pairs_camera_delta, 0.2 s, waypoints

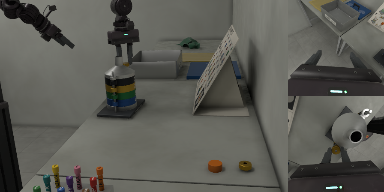R -72 -131 1332, 6 95 29, -89 18 -42, 29. L -349 -234 1570, 63 52 58, 56 22 -80, 95. Base. Camera 438, -5 -95 -30

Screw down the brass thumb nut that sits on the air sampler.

R: position x=-1 y=-1 z=-1 rotation rx=+1.4 ry=+26.2 rz=+8.2 grip=-12 | L: position x=-1 y=+0 z=+0 | base forward=+0 left=+0 turn_left=+0.0
